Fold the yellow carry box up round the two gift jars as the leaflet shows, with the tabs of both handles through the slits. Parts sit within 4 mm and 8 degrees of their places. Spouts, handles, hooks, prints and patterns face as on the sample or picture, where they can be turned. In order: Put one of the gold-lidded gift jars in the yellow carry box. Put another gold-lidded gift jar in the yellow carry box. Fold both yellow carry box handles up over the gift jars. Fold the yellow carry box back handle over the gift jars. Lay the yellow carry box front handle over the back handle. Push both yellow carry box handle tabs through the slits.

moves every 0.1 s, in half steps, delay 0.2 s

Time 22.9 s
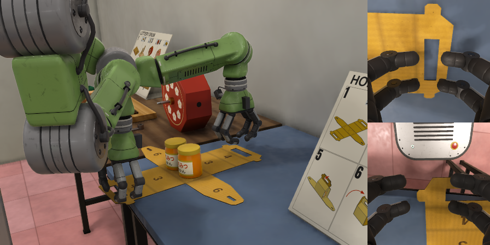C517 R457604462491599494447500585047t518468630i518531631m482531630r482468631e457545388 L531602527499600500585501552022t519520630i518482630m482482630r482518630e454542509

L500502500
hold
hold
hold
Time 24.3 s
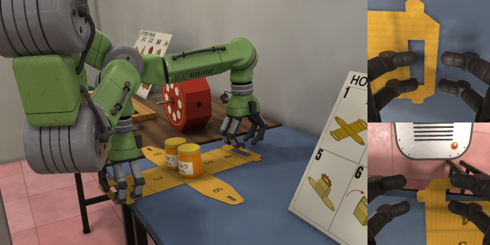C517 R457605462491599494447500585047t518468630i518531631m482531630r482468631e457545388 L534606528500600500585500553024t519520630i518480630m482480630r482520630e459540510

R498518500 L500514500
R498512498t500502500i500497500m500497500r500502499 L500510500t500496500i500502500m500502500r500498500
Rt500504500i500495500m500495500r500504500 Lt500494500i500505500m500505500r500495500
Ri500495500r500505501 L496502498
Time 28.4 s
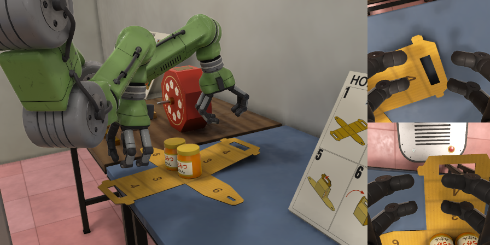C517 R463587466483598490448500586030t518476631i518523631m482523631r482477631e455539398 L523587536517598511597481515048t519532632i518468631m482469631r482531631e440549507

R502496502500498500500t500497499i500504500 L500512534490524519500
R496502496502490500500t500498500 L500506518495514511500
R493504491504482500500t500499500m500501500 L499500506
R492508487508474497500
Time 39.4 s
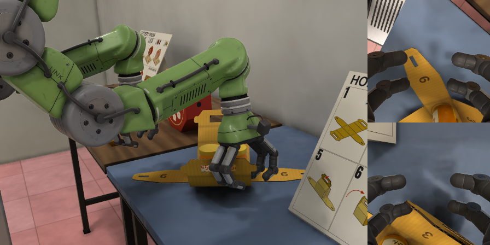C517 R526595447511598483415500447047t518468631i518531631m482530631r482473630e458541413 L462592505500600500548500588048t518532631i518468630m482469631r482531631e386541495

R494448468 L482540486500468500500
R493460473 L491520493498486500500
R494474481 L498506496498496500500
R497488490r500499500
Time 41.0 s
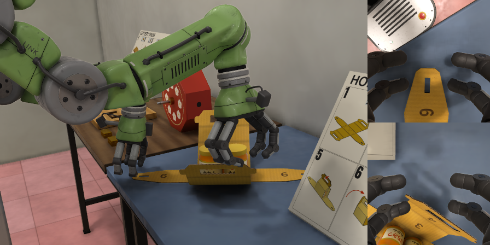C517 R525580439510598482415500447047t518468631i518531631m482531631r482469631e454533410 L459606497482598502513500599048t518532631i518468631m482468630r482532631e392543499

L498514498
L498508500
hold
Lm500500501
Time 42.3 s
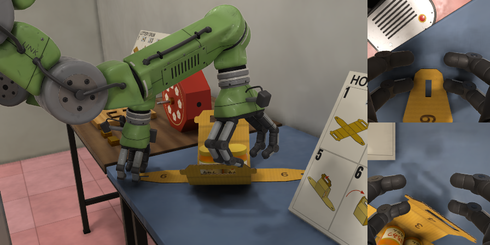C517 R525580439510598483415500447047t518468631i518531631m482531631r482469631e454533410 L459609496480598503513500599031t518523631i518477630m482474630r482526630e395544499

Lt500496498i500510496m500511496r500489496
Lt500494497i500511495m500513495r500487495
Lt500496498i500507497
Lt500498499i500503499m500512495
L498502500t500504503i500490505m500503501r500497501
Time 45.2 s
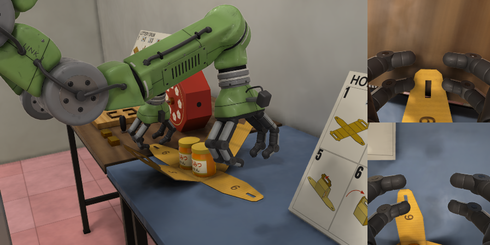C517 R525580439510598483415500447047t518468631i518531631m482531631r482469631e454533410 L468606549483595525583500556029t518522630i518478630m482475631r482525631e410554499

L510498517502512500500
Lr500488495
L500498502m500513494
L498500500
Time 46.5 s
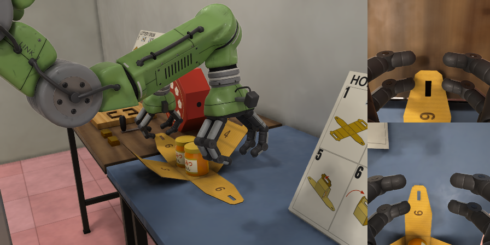C517 R519580443509599487413501451047t518468631i518531631m482531631r482469631e451533408 L473600555487595528590500543029t518522630i518478630m482476631r482525631e414554501

R447498528513508507500 L510456479m500516492r500484493
R449498530513508507500 L509458477
R451498528513510507500 L509460477t500504500i500496500m500513492r500487493
R449500528513510507500 L508470479t500509500i500491500m500506494r500493494
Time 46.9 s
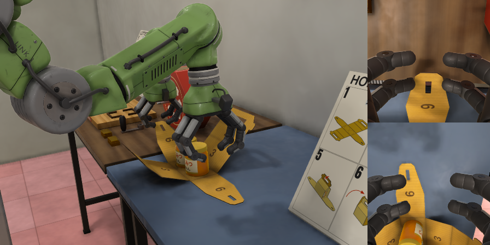C517 R507580450504600496410502457047t518468631i518531631m482531631r482469631e447534404 L474591551487595529590500543029t518522630i518478630m482476631r482525631e415551502

R447500528511508507500 L506480485t500512505i500486507m500501503r500499503
R447498530511508507500 L503490492t500513511i500484512m500498510r500504511
R449498530513510509500 L502496496t500510511m500495512r500507513
R449498530513510509500 L505498487m500489511r500511510
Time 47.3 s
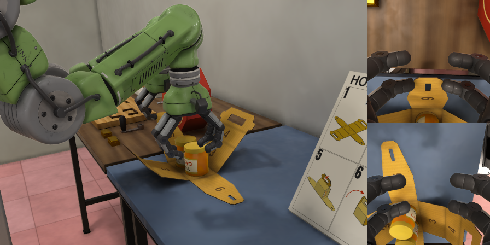C517 R496580456500600504407501463047t518468631i518531631m482531631r482469631e445537399 L476584547486595529590500543044t518530631i518470632m482476630r482524630e416548501

R449500528511508509500 L511496473t500504503i500499502m500487505r500512504e500482496
R449500528511508509500e504522483 L522492449t500504502m500489502r500509501e501470494
R449498528511510509500 L530490432498500498500t501500500m500493499r500506499e505466493
R449498528511510509500 L535494423494500497500t500500499e511472495
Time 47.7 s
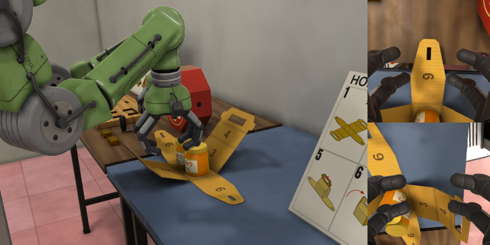C517 R485580463495599513405499470047t518468631i518531631m482531631r482469631e445540395 L478583544486595528590500543066t518541642i518459642m482466643r482535643e417546501

R449498530513508509500 L535496423489500495500t500499499e511472495
R449500530511508509500 L534502430483500492500e508476497
R451500528509508509500 L532506434475500489500e504484500
R462500521509506507500 L529508438470500487500
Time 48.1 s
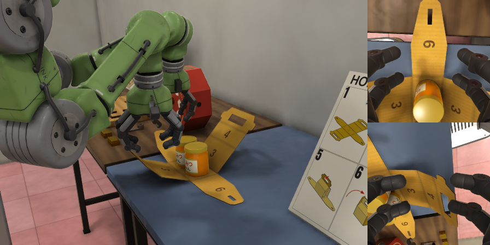C517 R474580470491597521403496476047t518468631i518531631m482531631r482469631e448544392 L485582528488596525590500543067t518541643i518459643m482459643r482540643e419539500

R476498515507504505500 L528508444472500487500
R487498508 L521506457478500488500
L513504472485500492500
L507500487
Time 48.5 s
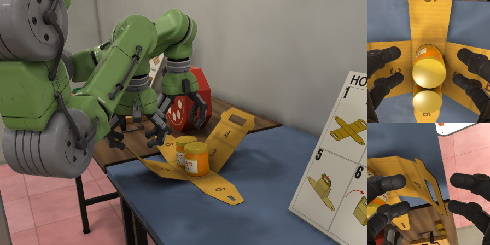C517 R466579475487595527402492481047t518468631i518531631m482531631r482469631e450547390 L492584514496600507590500543067t518541643i518459643m482459642r482541643e420537500

hold
hold
hold
hold
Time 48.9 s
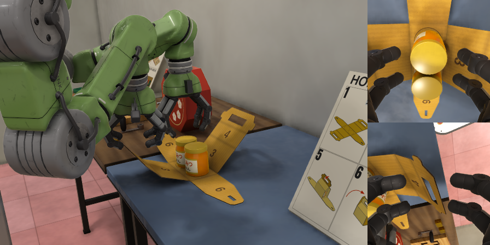C517 R466580475487595528402492481047t518468631i518531631m482531631r482469631e450547390 L494584510500600500590500543067t518541643i518459643m482459642r482541643e420537500

L498514498t500497497i500503496m500503496r500497496
L498528496t500497500i500504500m500504500r500497500
L498542496t500493499i500509499m500509499r500491499
L498552496t500498496i500503495m500503495r500498495
L498552496t500498497i500501499m500501499r500499499
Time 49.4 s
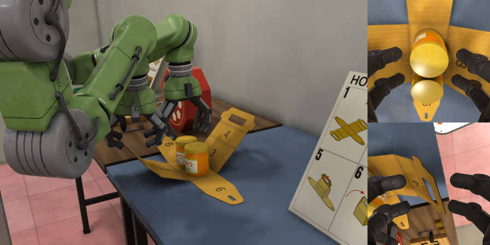C517 R466580475487595528402492481047t518468631i518531631m482531631r482469631e450547390 L494587510500600500590500543062t518539641i518461641m482461640r482538640e419539500

L498544498500502498500t500498500i500503499m500503499r500497499
L498534500t500500498i500500495m500501495r500499495
L498522500t500495492i500507491m500507491r500493491
L498510498t500492491i500507492m500507492r500493492
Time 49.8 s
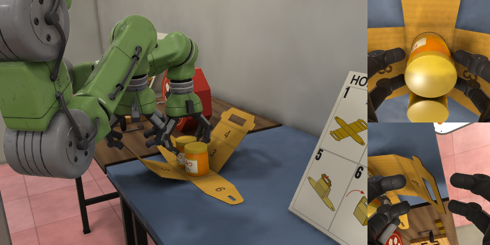C517 R466580475487595528402492481047t518468631i518531631m482531631r482469631e450547390 L494598510500600500590500543055t518536639i518465639m482465639r482535639e418543499

Lt500491494i500509496m500508496r500504502
L500498500t500497500i500498500m500503498r500502500
Lt500502504i500502499m500507497r500496498
Lt500497502i500507497m500511495r500488494
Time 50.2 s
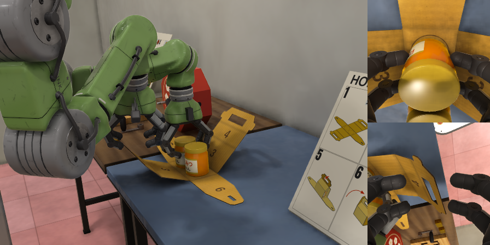C517 R466580475487595528402492481047t518468631i518531631m482531631r482469631e450547390 L494601510500600500591500542043t518530632i518471632m482471631r482530632e418544499

Lt500494500i500511496m500514494r500487495
L498494500500498500500t500493499i500509497m500513495
L496490502500496500500
L495488505500488500500
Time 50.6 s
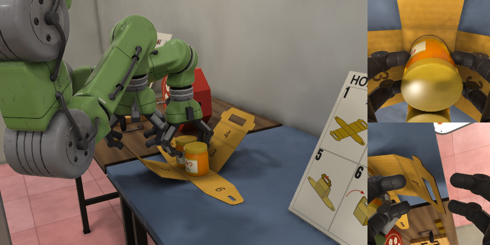C517 R466580475487595528402492481047t518468631i518531631m482531631r482469631e450547390 L494601510500600500591500542043t518531635i518473631m482473630r482530632e418544499

L495490505500482500500t500493498
L496494502500486500500
L498494500
hold
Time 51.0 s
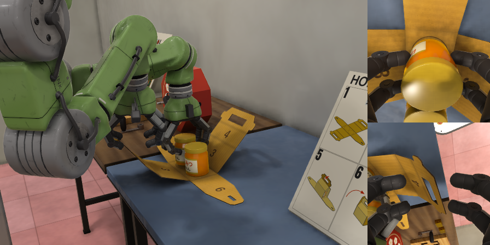C517 R466580475487595528402492481047t518468631i518531631m482531631r482469631e450547390 L493600511500600500587500550043t518531636i518473631m482473630r482530632e417543499

hold
L498504498
L498508498500502500500m500512496
L498510498
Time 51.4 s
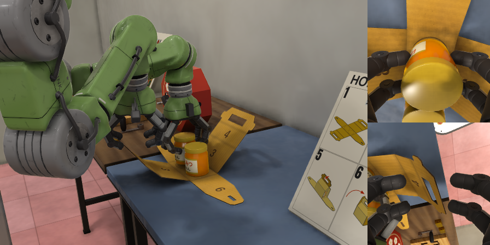C517 R466580475487595528402492481047t518468631i518531631m482531631r482469631e450547390 L493599511500600500586500552043t518531636i518473631m482473630r482530632e417543499

L498510498t500495498i500506498m500509497r500492497
Lt500498499i500502499m500503499r500497499
L498500500t500501501i500499500m500500499r500501501
Lt500502502m500499499r500502502
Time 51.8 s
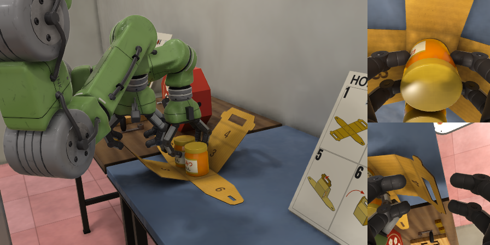C517 R466580475487595528402492481047t518468631i518531631m482531631r482469631e450547390 L493601510500600500586500551043t518531635i518472631m482473631r482530632e417544499

L498496500t500503504i500498500m500498500r500502504
L498484500t500503504i500498500m500498500r500503505
L500468500t500506507i500493505m500493505r500506509
L502448500t500506504i500491508m500491508r500506506
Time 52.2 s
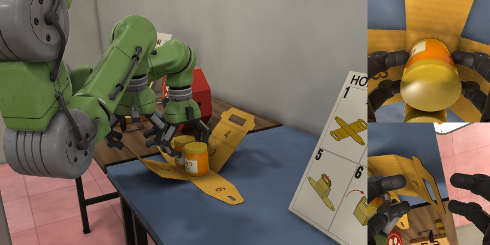C517 R466580475487595528402492481047t518468631i518531631m482531631r482469631e450547390 L493601510500600500586500551046t518533637i518471631m482471631r482532634e417544499

L506430503t500500497i500496502m500495503r500501498
L519418510t500503500i500494507m500494508r500504503
L534418518498502502500t500506505i500491509m500492509r500510506
L554428528495504509500t500512506i500486509m500485509r500515507
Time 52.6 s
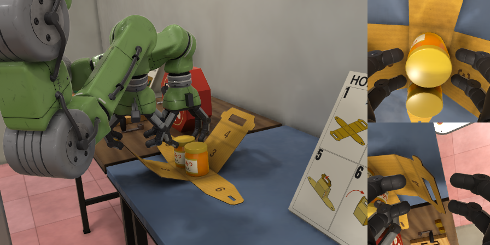C517 R466580475487595528402492481047t518468631i518531631m482531631r482469631e450547390 L494591511500600500586500551060t518539642i518463637m482463637r482538641e418540500

L569442536494506515500t500515504i500484505m500483505r500517504
L577452541490510519500t500519501i500483502m500482502r500517501
Re500502500 L577462541490510519500t500519500i500481500m500482500r500518500e615416537
L560472533492508515500t500516500i500482500m500482500r500517500
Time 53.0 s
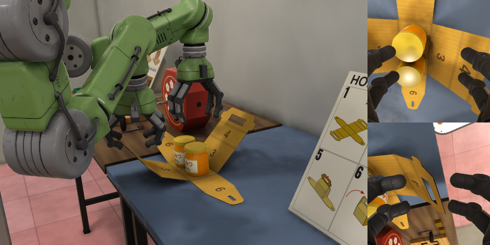C517 R466579475487595528402492481047t518468631i518531631m482531631r482469631e450547390 L504575516494600497587506548083t518549646i518450646m482449646r482551646e434529503

L539480522495506511500t500510501
L517490510t500505501
Lt500505499
L496500498500500498500t500502499
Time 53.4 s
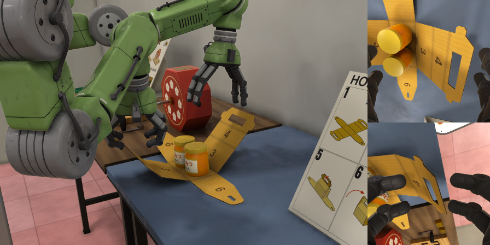C517 R466580475487595528402492481047t518468631i518531631m482531631r482469631e450547390 L517569523481598491588521542126t518571647i518427647m482427647r482573647e454515510

hold
hold
R498510502502500500500 L500508500
R495524505502500502500 L500518500498500502500
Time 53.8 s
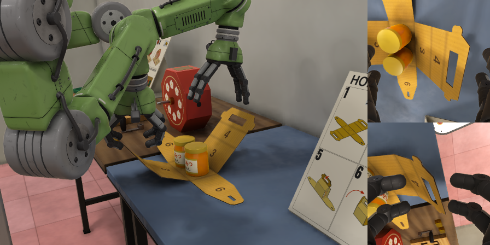C517 R466580475487595528402492481047t518468631i518531631m482531631r482469631e450547390 L518568524481598491589521542126t518574647i518426647m482426647r482574647e455514510

R493542505504500502500 L498532500
R493552507504500502500 L498540500498500504500
R495546509504500502500 L492536497
R501530512506502501500 L487524493
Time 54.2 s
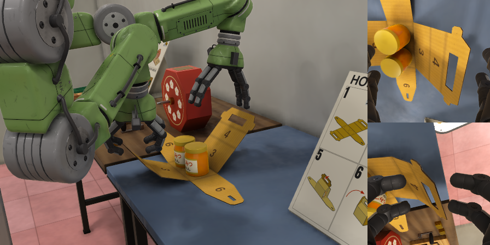C517 R465585476486595529402492481047t518468631i518531631m482531631r482469631e450548388 L518573524480597491588522541126t518574647i518426647m482426647r482574647e456516510

R507514511506502501500 L479510490
R512500513506500503500 L474496487
R516488512 L470488487502500498500
R517482510502500502500 L470484487502500496500
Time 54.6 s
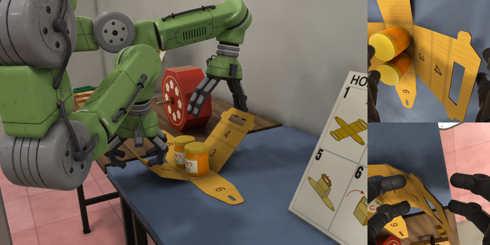C517 R466592478485593533402491481047t518468631i518531631m482531631r482469631e449550387 L516578523478597490588524541126t518574647i518426647m482426647r482574647e455520510

R519478508504500500500 L472482487502500496500r500499500
R519476508504500500500 L474480487502500496500
R519476508 L472480487502500496500
R519478510502500502500 L472480487503500494500r500499500
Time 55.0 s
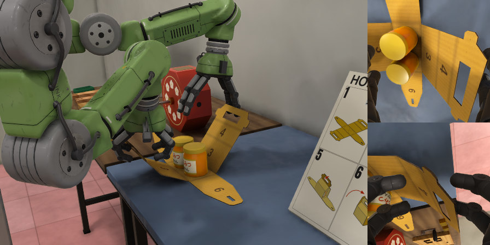C517 R470589481483592535402490480047t518468631i518531631m482532631r482469631e448550391 L510575520482598491589520542126t518574647i518426647m482426647r482575647e447520507

R519480510 L472482487503500494500
R519480510502500500500 L470484485502500496500
R521482510502500500500 L468486486502500496500r500501500e467510490
R523482509504500502500 L468488486504500496500e467516490
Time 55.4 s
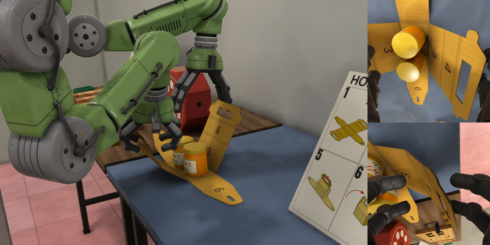C517 R474584483482591537403489480047t518468631i518531631m482532631r482469631e449551396 L505571517486599494589515542126t518574646i518426647m482426647r482573647e439520505

R523482509e507498521 L468488486502500496500e467518490
R523482509502500502500e509494521 L468488486502500496500r500499500e467516492
R523486509502500502500e511498521 L468492486502500498500e469512492
R523488511e511500521 L468494486502500498500
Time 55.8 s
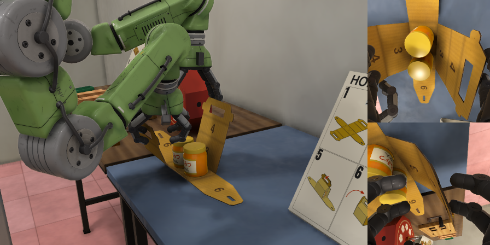C517 R479580485481590539403489480047t518468631i518531631m482532631r482469631e450551401 L498568514490599495590511542126t518574646i518426647m482426647r482575646e431523503

R523488511502500500500 L470494483
R525488511504500500500 L470494485e471504493
R525490511 L477498489502500496500e475514495
R523492509502502502500e514496518 L485504492503500492500e477522495
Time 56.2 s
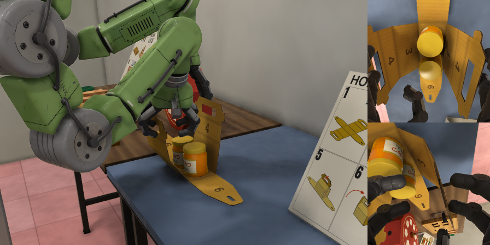C517 R485578488480589540403488480047t518468631i518531631m482532631r482469631e453551406 L492567511493600497590508542126t518574646i518426647m482426647r482574646e424525501

R517492508e505490507 L491510495507500487500e471540493
R511496505502500500500 L494516497510500481500
L494516497510500481500
Rm500500499 L496510498507500487500e469520496
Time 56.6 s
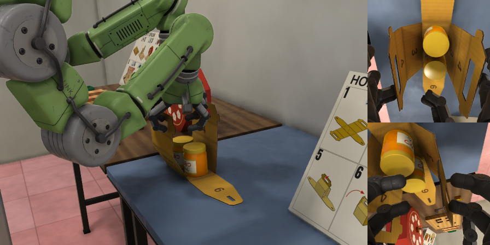C517 R490576490480588542403487480047t518468631i518531631m482532631r482469631e456550410 L489568510499600499590501543126t518574646i518426647m482426647r482574646e418530499

L498506500503500494500e484504498
L498502500
Lr500499501
hold
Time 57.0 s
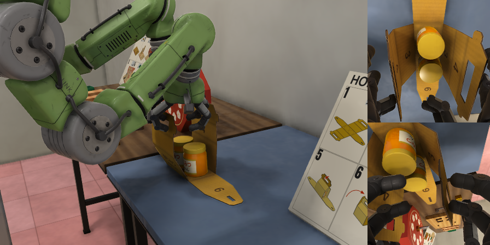C517 R490576490480588543403488479047t518468631i518531631m482532631r482469631e456550410 L489570510509599505590490542126t518574646i518426647m482426647r482574646e412537498

Rm500499500 Lt500497500i500503500m500503500r500496501
R496500496 L502500500498500502500t500494502i500509503m500509503r500490503
R491500491 L504502500498498504500t500483505i500526506m500526506r500473506
R486502486 L504502500498498504500t500472505i500542505m500542505r500457505
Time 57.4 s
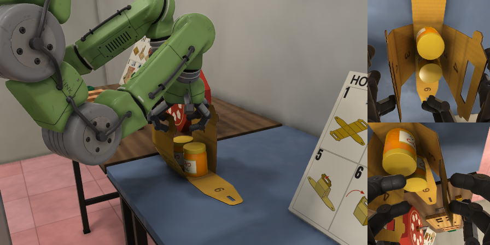C517 R490576490480588542403488479047t518468631i518531631m482532630r482469631e456550410 L489570510509599505590489542126t518574647i518427647m482426647r482574647e412537498

R487504477 L504504502498500504500t500471504i500543502m500544502r500456502
R501504458 L504502502498500504500t500478500i500534497m500533497r500466497
R519506439 L504502502496500504500t500489497i500516495m500515495r500484495
R532506430498498498500 L504502502t500520494i500467494m500466495r500534494
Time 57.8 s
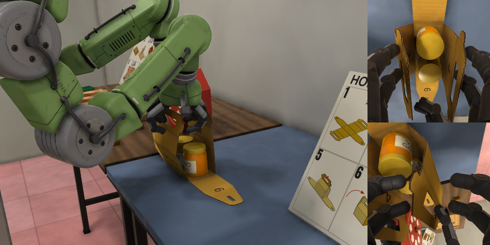C517 R488576487480588543403488479047t518468631i518531631m482531630r482469631e453550407 L490571510506600503590493543068t518547652i518463653m482464653r482537652e414536499

R538504433493496495500 L504500504498500504500t500520495i500461493m500465497r500540494
R541504453485492490500 L504500504498500504500t500516497i500462493r500541493
R545502473476486483500 L504500504498500504500t500498498i500489495m500494497r500510496
R546500484471482479500 L504500502498500504500t500496500i500503500m500500498r500496500
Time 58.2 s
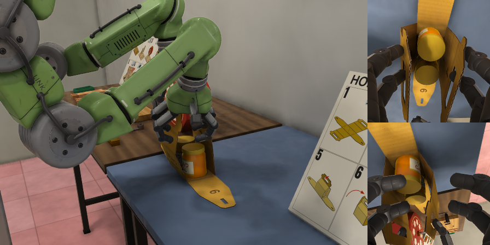C517 R494577474481589541403489478047t518468631i518531631m482531630r482468631e448547406 L491571511503600502590497543085t518553648i518452649m482455649r482547648e417534499

R547498488469482479500 L502500502t500493500i500508502m500498499r500492502
R547498490467480480500 L502498502i500511502m500496500r500490502
R545498489467480480500 L502498502498500500500t500488500i500519502m500517501r500481502
R535500490474484485500 L502498502t500478498i500534498m500535497r500466498
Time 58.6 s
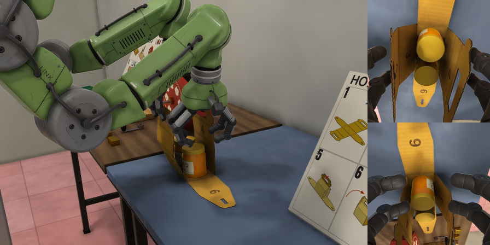C517 R505578468489597521405497468047t518468631i518531631m482531630r482468631e454543410 L492572511500600501590500543094t518552646i518443645m482447646r482557645e419533500

R525500493482490488500 L502500502t500470496i500543493m500547492r500458493
R512498497491494493500 L502502502t500478496i500533493m500533492
L502504500t500483493i500524492m500524491r500477492
L502506500t500488490i500515488m500514488r500486489
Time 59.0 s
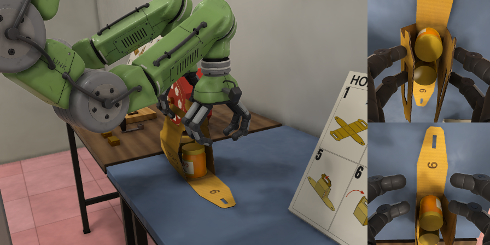C517 R513578466499600501409500457047t518468631i518531631m482531630r482468631e460538415 L493572512500600500590500543042t518531645i518473645m482474645r482526645e420533500

L502508500t500491492i500509487m500509487r500492488
L502508502t500499500i500501497m500501497r500500497
L502506502t500504505i500496505m500495506r500506506e500498500
L500506500t500504507r500506508
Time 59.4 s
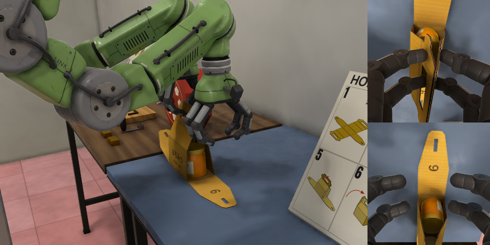C517 R514578466500600500410500456047t518468631i518531631m482531630r482468631e460538415 L494574512500600500590500543010t518517638i518491636m482493635r482505634e421534500

L498512500t500504505m500496505
L500510500t500502503i500498502m500497501r500503502
R500500500 L500510500t500505502i500495500m500494500r500508502
Lt500504501i500494500r500511502
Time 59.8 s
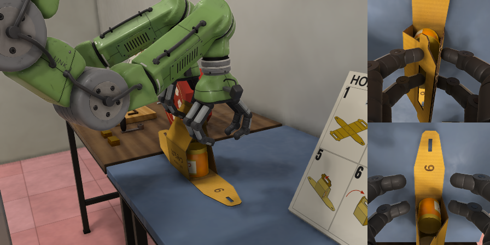C517 R514578466500600500410500456047t518468631i518531631m482531630r482468631e460537415 L494575512501600500590500543019t518521644i518486640m482488641r482509638e421534500

Lt500501499i500494499r500512502
Lt500498499r500513503
Lt500497498m500499499r500512504
Lt500515501i500484501m500522486r500488492
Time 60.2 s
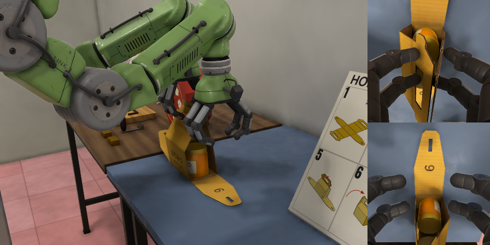C517 R514578466500600500410500456047t518468631i518531631m482531630r482468631e460537415 L495575512501600500590499543028t518525646i518481640m482482641r482513637e422534500

Lt500508501i500492501m500521488r500485492
L498506500t500501500i500499500m500505498r500495497
L502498500502502500500t500491500i500508500m500486508r500507504
L502496498500504500500t500493500i500507502m500486507r500509504
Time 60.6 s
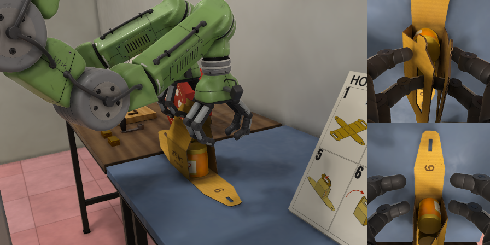C517 R514578466500600500410500456047t518468631i518531631m482531630r482468631e460537415 L495576512500600500590500543047t518534646i518471641m482495633r482508632e421535500

L502496498500506500500t500498500i500504503m500488504r500508503
L502498500500506500500t500529500i500484501m500482491r500521496
L502500498500506500500t500522501i500493499m500521486r500486491
L502500498t500505500i500509495m500535479r500474485
